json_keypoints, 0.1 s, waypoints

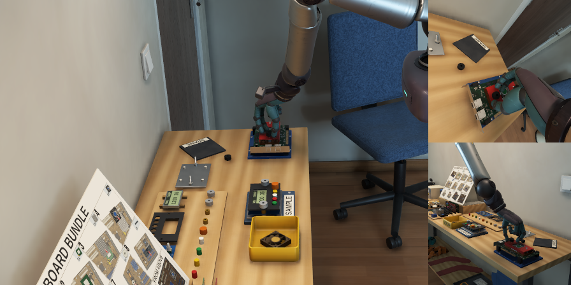R 504 -169 886, -1 -1 -100, 68 -73 0, 30, tips 15 25 125, 24 69 125, 6 69 125, -10 40 66, -21 39 59. Base. Camera 334 1633 1756, 16 -88 -44, -99 -14 -8
{"arm": {"points": [505.2, -167.8, 1006.1, 487.2, -150.7, 886.1, 521.0, -186.9, 886.1], "thumb": [15.0, 24.7, 124.7], "index": [24.2, 69.1, 125.3], "middle": [5.9, 69.3, 124.8], "ring": [-9.9, 40.3, 66.1], "little": [-21.4, 38.8, 59.2]}, "base": [0.0, 0.0, 0.000]}

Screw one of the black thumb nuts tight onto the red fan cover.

{"arm": {"points": [502.9, -165.8, 1005.8, 478.4, -168.2, 885.9, 527.2, -163.6, 885.8], "thumb": [15.3, 25.1, 123.8], "index": [24.2, 69.7, 125.4], "middle": [5.9, 69.9, 124.7], "ring": [-9.9, 40.4, 66.2], "little": [-20.9, 38.9, 58.1]}, "base": [-0.2, 0.0, 0.000]}
